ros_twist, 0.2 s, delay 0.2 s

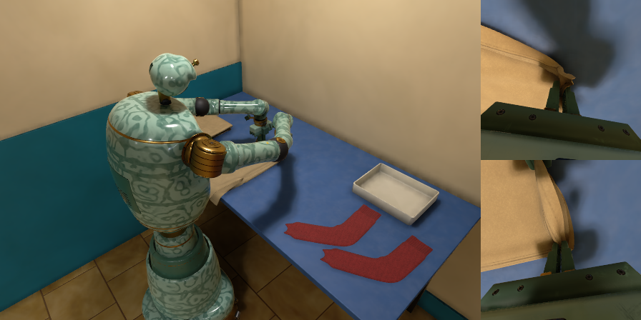R 602 -51 828, 5 9 -99, 100 1 5, 5. L 602 81 831, 0 -7 -100, 100 -7 1, 8. Base. Camera -343 -927 1778, 49 62 -61, 77 -64 -4

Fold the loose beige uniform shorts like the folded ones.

right_twist: {linear: {x: -0.003, y: 0.001, z: -0.007}, angular: {x: 0.00, y: -0.02, z: 0.01}}
right_gripper: {position: 0.000}
left_twist: {linear: {x: 0.001, y: 0.001, z: -0.004}, angular: {x: 0.00, y: 0.02, z: 0.03}}
left_gripper: {position: 0.004}
cmd_vel: {linear: {x: 0.000, y: 0.000}, angular: {z: 0.00}}
